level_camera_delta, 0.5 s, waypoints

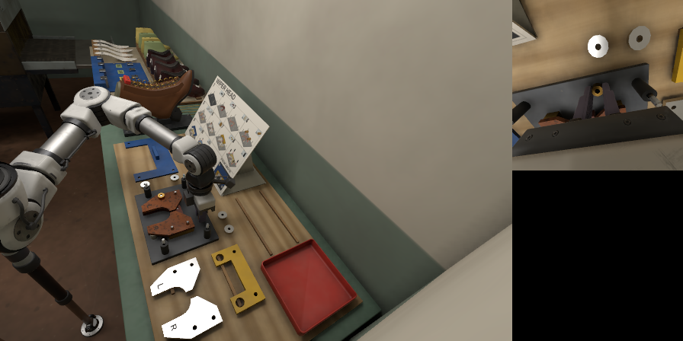R -84 610 470, 0 100 0, 49 0 -87, 19. Base. Camera 649, 10 65 76, 99 -15 0

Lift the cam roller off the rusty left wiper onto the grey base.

R499484500500500499513 B499500500
